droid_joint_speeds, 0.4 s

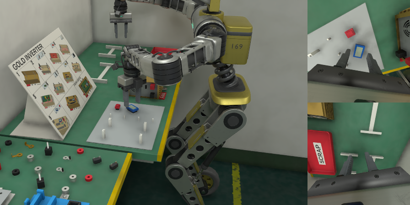R joints 91 58 -81 96 92 -100 118, 458 -300 151, -1 1 -100, 98 19 -1, 37. L joints 88 60 -100 126 83 -82 -157, 348 217 43, 0 0 -100, -69 -72 0, 50. Torso joints 354. Base. Camera 226 1440 710, 2 -88 -48, -100 -4 3

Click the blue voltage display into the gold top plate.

[-0.04, -0.07, 0.00, -0.55, -0.12, 0.03, -0.49, 0.67, 0.00, 0.00, 0.00, 0.00, 0.00, 0.00, 0.00, 0.54, 0.000, 0.000, 0.000, 0.000]
